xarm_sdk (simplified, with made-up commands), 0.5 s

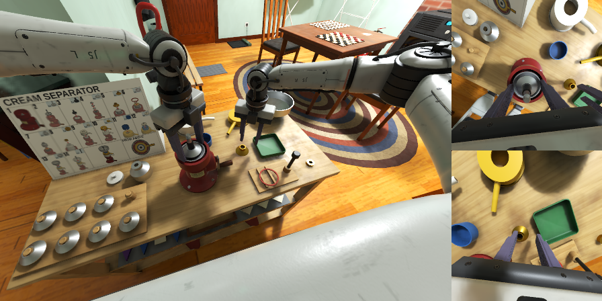R 528 -227 57, 0 0 -100, -56 -83 0, 50. L 456 5 159, 0 0 -100, 66 -75 0, 73. Base. Head -15 52. Camera 143 -20 520, 60 -16 -78, -26 -96 0
right.set_servo_cartesian([527.7, -226.6, 57.2, -179.9, -0.2, -34.2])
right.set_gripper_position(331)
left.set_servo_cartesian([456.1, 4.9, 159.4, -180.0, -0.1, 41.6])
left.set_gripper_position(485)
base.move(0.0, 0.0, 0.0)
head.move(-15.3, 51.6)

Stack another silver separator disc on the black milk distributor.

right.set_servo_cartesian([527.6, -226.7, 57.5, -179.9, -0.2, -34.2])
left.set_servo_cartesian([439.3, 37.3, 244.0, -180.1, -0.1, 41.5])
